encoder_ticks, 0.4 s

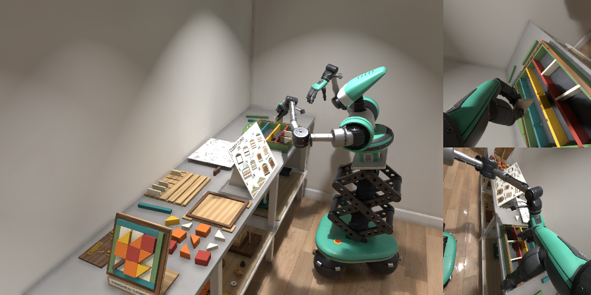R joints 86 55 -18 125 106 -107 18, 365 -178 307, -1 0 -100, 61 79 -1, 96, tips 15 -12 123, 21 106 124, 4 106 125, -13 107 122, -28 104 102. L joints 97 24 -67 96 68 -65 -21, 592 -60 182, 51 4 -86, -15 99 -4, 3, tips 15 -37 124, 24 -55 125, 6 -55 126, -10 -43 56, -22 -42 51. Torso joints 157. Base. Camera -37 2218 1089, 38 -82 -43, -91 -42 0
3030,2668,1844,3472,3253,827,2251,96,15,-12,123,21,106,124,4,106,125,-13,107,122,-28,104,102,3147,2321,1289,3137,2824,1305,1805,3,15,-37,124,24,-55,125,6,-55,126,-10,-43,56,-22,-42,51,157,0,0,2048

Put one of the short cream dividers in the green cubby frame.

3031,2668,1844,3472,3253,827,2252,96,15,-12,123,21,106,124,4,106,125,-13,107,122,-28,104,102,3094,2231,1230,3052,2772,1414,1667,0,16,-45,122,23,-52,124,6,-50,124,-10,-43,57,-21,-42,51,157,0,0,2048
